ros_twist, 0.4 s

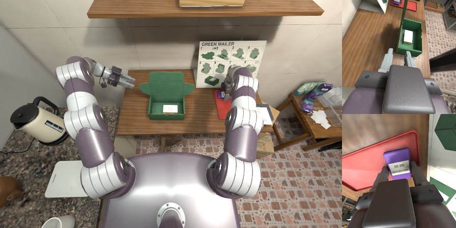R 607 -377 20, 4 -11 -99, 99 -9 5, 63. L 556 221 191, -1 -83 -56, -100 0 1, 34. Base. Head 0 60. Camera 11 0 792, 50 0 -87, 0 -100 0

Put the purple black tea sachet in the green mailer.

right_twist: {linear: {x: 0.002, y: 0.002, z: -0.001}, angular: {x: 0.00, y: 0.01, z: 0.00}}
right_gripper: {position: 0.057}
left_twist: {linear: {x: 0.000, y: 0.000, z: 0.000}, angular: {x: 0.00, y: 0.00, z: 0.00}}
left_gripper: {position: 0.034}
cmd_vel: {linear: {x: 0.000, y: 0.000}, angular: {z: 0.000}}
head: {pan: 0.00, tilt: 0.00}
